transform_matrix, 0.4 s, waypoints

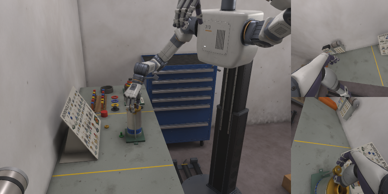R 486 -216 1006, -1 -1 -100, 92 38 -1, 34, tips 15 22 124, 24 72 126, 7 72 125, -10 40 66, -22 39 60. L 530 191 1496, 0 0 -100, -100 0 0, 96, tips 15 12 123, 21 -106 124, 4 -106 125, -13 -107 122, -28 -104 102. Base. Camera 1175 795 1589, -56 -74 -39, -80 61 -1
right matrix: -0.384 0.923 -0.007 0.486 0.923 0.384 -0.006 -0.216 -0.003 -0.009 -1.000 1.006; gripper: 0.034; thumb: 0.015 0.022 0.124; index: 0.024 0.072 0.126; middle: 0.007 0.072 0.125; ring: -0.010 0.040 0.066; little: -0.022 0.039 0.060
left matrix: 0.002 -1.000 0.000 0.530 -1.000 -0.002 -0.001 0.191 0.001 0.000 -1.000 1.496; gripper: 0.096; thumb: 0.015 0.012 0.123; index: 0.021 -0.106 0.124; middle: 0.004 -0.106 0.125; ring: -0.013 -0.107 0.122; little: -0.028 -0.104 0.102
base: 0.000 0.000 0.000

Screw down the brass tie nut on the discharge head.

right matrix: -0.955 0.297 0.001 0.488 0.297 0.955 -0.002 -0.218 -0.001 -0.002 -1.000 1.006; gripper: 0.035; ring: -0.010 0.040 0.065
left matrix: 0.002 -1.000 0.000 0.530 -1.000 -0.002 -0.002 0.191 0.002 0.000 -1.000 1.496
